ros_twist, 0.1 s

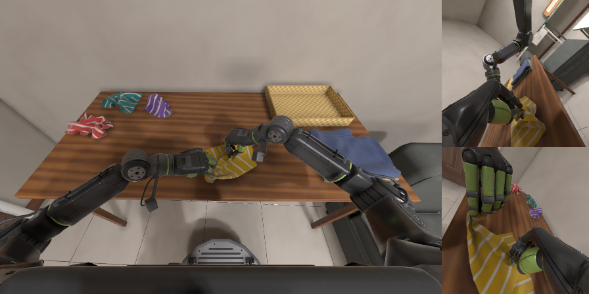R 461 -43 848, 5 12 -99, 47 87 14, 0, tips 15 43 123, 21 55 126, 4 55 124, -12 50 122, -27 52 109. L 361 38 881, 30 -42 -85, -6 89 -46, 0, tips 14 -42 124, 23 -53 126, 4 -52 124, -12 -47 121, -28 -49 109. Base. Head 0 52. Camera 97 0 1352, 62 0 -79, 0 -100 0

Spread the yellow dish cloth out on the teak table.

right_twist: {linear: {x: 0.005, y: -0.014, z: 0.016}, angular: {x: 0.00, y: -0.04, z: -0.04}}
right_gripper: {position: 0.000}
right_thumb: {thumb_x: 0.000, thumb_y: 0.000, thumb_z: 0.000}
right_index: {index_x: 0.000, index_y: 0.000, index_z: 0.000}
right_middle: {middle_x: 0.000, middle_y: 0.000, middle_z: 0.000}
right_ring: {ring_x: 0.000, ring_y: 0.000, ring_z: 0.000}
right_little: {little_x: 0.000, little_y: 0.000, little_z: 0.000}
left_twist: {linear: {x: 0.021, y: 0.001, z: 0.015}, angular: {x: 0.00, y: 0.00, z: 0.00}}
left_gripper: {position: 0.000}
left_thumb: {thumb_x: 0.000, thumb_y: 0.000, thumb_z: 0.000}
left_index: {index_x: 0.000, index_y: 0.000, index_z: 0.000}
left_middle: {middle_x: 0.000, middle_y: 0.000, middle_z: 0.000}
left_ring: {ring_x: 0.000, ring_y: 0.000, ring_z: 0.000}
left_little: {little_x: 0.000, little_y: 0.000, little_z: 0.000}
cmd_vel: {linear: {x: 0.000, y: 0.000}, angular: {z: 0.00}}
head: {pan: 0.00, tilt: 0.00}
